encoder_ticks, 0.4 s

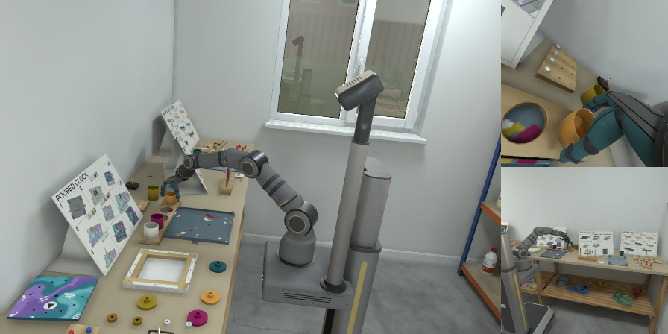R joints 20 45 -13 66 17 33 -11, 609 -278 865, 0 0 -100, 89 -45 0, 72, tips 13 -3 105, 18 81 106, 4 81 105. Torso joints 447. Base. Camera 222 1328 1625, 3 -94 -34, -99 -6 9
2280,2561,1898,2801,2241,2423,1924,72,13,-3,105,18,81,106,4,81,105,447,0,0,2048

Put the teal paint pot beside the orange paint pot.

2278,2551,1893,2789,2237,2446,1929,72,13,-3,104,18,81,106,4,81,105,447,0,0,2048
